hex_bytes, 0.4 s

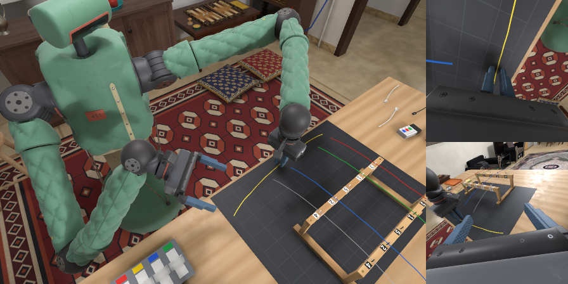R 3 551 318, 92 31 -23, -24 0 -97, 110. L 227 701 502, 0 100 0, -69 0 72, 12. Camera 1586, -1 76 65, 100 1 0

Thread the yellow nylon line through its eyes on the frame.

8007FE8018018008000008088058688008007FFE40
